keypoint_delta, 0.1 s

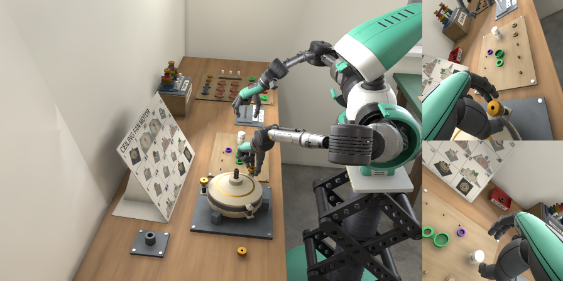R 168 775 1482, 0 100 -1, -100 0 10, 51, tips 15 14 124, 23 80 125, 6 80 125, -10 40 66, -22 39 60. L 171 825 1177, 0 100 -1, 32 -1 -95, 34, tips 15 -22 124, 24 -72 126, 7 -72 125, -10 -41 66, -22 -40 59. Base. Camera 926, 2 52 85, 100 -3 0

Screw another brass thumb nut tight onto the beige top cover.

R500500500496500500505500499t500501500i500500500m500499500r500500500l500500500 L500499499515501503487501499t500500500m500500500r500500500l500500500 B500500500
